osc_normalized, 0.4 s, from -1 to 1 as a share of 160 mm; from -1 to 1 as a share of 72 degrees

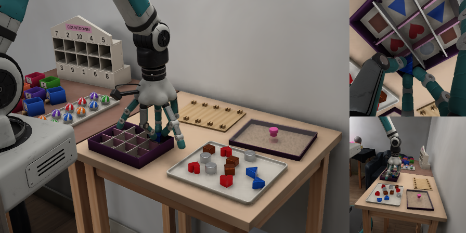R 494 -92 51, 0 0 -100, 98 -19 0, 17, tips 0 -16 147, 101 -33 138, 10 13 147, -10 13 147, -102 -33 138. Camera -480 -670 613, 80 43 -42, 46 -89 -4

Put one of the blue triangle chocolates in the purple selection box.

[0.001, -0.003, -0.042, 0.000, 0.000, 0.000, 0.98, 0.000, 0.000, 0.000, 0.000, 0.000, 0.000, 0.000, 0.000, 0.000, 0.000, 0.000, 0.000, 0.000, 0.000, 0.000]
